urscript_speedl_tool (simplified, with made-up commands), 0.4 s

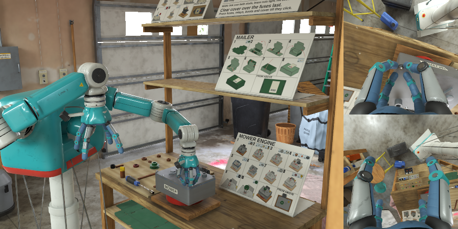R -220 307 980, 1 100 1, 32 -1 95, 126, tips 0 -73 123, 72 0 123, 0 72 123, -72 0 123. L 60 590 1373, 0 100 0, -98 0 -21, 21, tips 0 17 123, 17 0 123, 0 -17 123, -17 0 123. Base. Camera 751, 0 21 98, 100 2 0

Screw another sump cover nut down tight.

right: speedl(in_tool([0.000, 0.000, 0.000, 0.00, 0.00, 0.00]), a=5)
right: rq_move(0)
right: set_thumb([0.000, 0.000, 0.000])
right: set_index([0.000, 0.000, 0.000])
right: set_middle([0.000, 0.000, 0.000])
right: set_ring([0.000, 0.000, 0.000])
left: speedl(in_tool([0.000, 0.001, 0.003, 0.00, 0.00, -2.14]), a=5)
left: rq_move(213)
left: set_thumb([0.000, 0.000, 0.000])
left: set_index([0.000, 0.000, 0.000])
left: set_middle([0.000, 0.000, 0.000])
left: set_ring([0.000, 0.000, 0.000])
set_base([0.000, 0.000, 0.000])
